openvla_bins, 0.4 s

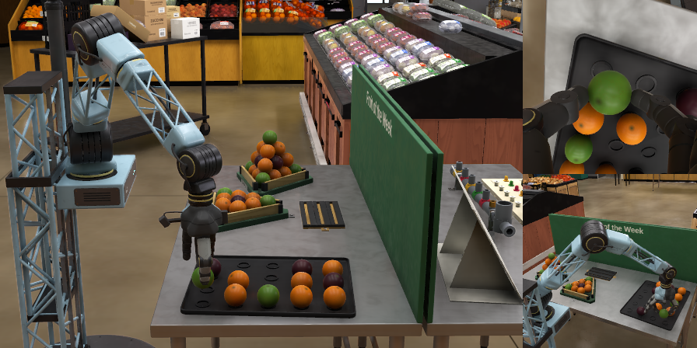R -146 239 1853, 1 96 28, -19 -28 94, 47, tips 0 -36 176, 30 104 172, 0 34 178, -30 103 173. Base. Camera 845, -1 -96 -28

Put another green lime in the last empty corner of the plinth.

130 94 191 127 115 123 55 128 128 128 128 125 129 128 128 128 128 124 129 128 128 128
